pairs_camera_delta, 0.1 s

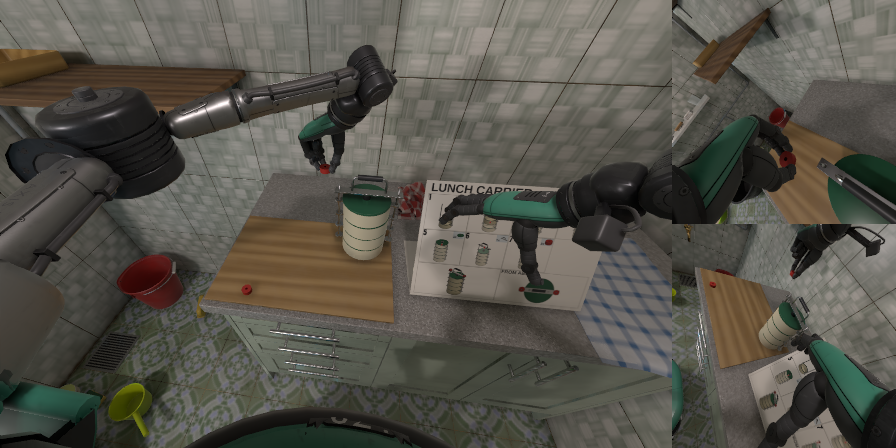R 249 43 414, 0 71 71, -57 -58 58, 96, tips 15 -33 109, 21 126 110, 3 127 111, -13 127 108, -30 122 87. L -23 -135 557, 0 71 70, 80 42 -43, 17, tips 15 -30 124, 23 -60 125, 7 -63 126, -10 -43 56, -22 -42 51. Base. Head 8 45. Camera 1505, 0 -71 -71

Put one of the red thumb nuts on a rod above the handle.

R: position x=+0 y=+0 z=+0 rotation rx=+0.0 ry=+0.0 rz=+0.0 thumb thumb_x=+0 thumb_y=+1 thumb_z=+1 index index_x=+0 index_y=+1 index_z=-1 middle middle_x=+0 middle_y=+0 middle_z=+0 little little_x=+0 little_y=+0 little_z=+0 | L: position x=+19 y=-1 z=+11 rotation rx=+0.4 ry=+0.3 rz=-0.2 grip=-15 thumb thumb_x=+1 thumb_y=-13 thumb_z=-4 index index_x=-1 index_y=+6 index_z=-2 middle middle_x=-1 middle_y=+6 middle_z=-2 ring ring_x=+0 ring_y=+0 ring_z=+0 little little_x=+1 little_y=+0 little_z=+0 | base forward=+0 left=+0 turn_left=+0.0
